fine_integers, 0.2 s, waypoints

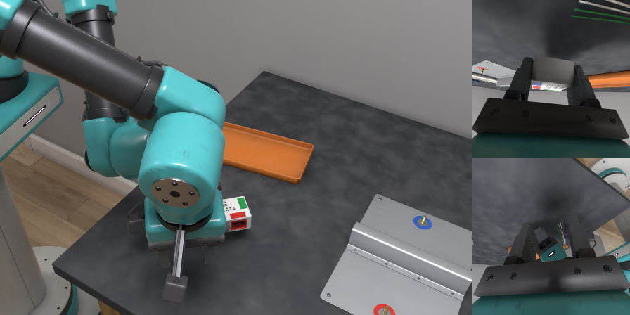R 702 -243 151, -8 16 -98, -89 -46 0, 46. L 687 -97 63, 43 27 -86, -54 84 0, 50. Camera 888 -631 689, -22 72 -66, 95 32 3
70227,-24341,15065,-25950,15876,2348,4595,68694,-9676,6259,-7418,25178,1978,5028

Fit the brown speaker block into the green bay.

68060,-20514,13765,-25962,15860,2331,4595,67613,-5606,9159,-5859,25531,1554,4031
